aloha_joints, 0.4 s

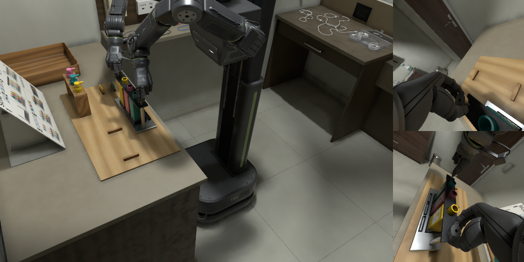R joints 105 56 -117 118 91 -37 -1, 465 -135 955, 0 0 -100, 49 87 0, 18, tips 13 22 105, 20 54 105, 6 53 105, -8 36 47, -18 35 43. L joints 127 2 -137 107 105 -76 154, 462 89 969, 0 0 -100, -34 -94 0, 18, tips 13 -23 104, 20 -53 105, 5 -54 105, -8 -35 47, -18 -35 43. Torso joints 716. Base. Camera 818 1045 1698, -41 -63 -66, -86 51 4
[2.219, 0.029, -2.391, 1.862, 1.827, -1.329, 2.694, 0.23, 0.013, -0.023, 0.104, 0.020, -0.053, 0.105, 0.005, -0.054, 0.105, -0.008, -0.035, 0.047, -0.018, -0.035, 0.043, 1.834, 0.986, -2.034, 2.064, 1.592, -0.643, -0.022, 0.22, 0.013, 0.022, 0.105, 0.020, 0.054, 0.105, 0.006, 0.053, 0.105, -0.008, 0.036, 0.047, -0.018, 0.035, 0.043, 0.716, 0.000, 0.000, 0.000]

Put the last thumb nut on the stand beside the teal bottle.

[2.217, 0.032, -2.394, 1.869, 1.819, -1.320, 2.704, 0.04, 0.014, -0.045, 0.096, 0.018, -0.043, 0.102, 0.005, -0.042, 0.101, -0.008, -0.035, 0.047, -0.018, -0.034, 0.044, 1.834, 0.987, -2.034, 2.065, 1.592, -0.642, -0.023, 0.04, 0.015, 0.046, 0.097, 0.018, 0.040, 0.100, 0.004, 0.043, 0.101, -0.008, 0.036, 0.047, -0.018, 0.035, 0.043, 0.716, 0.000, 0.000, 0.000]
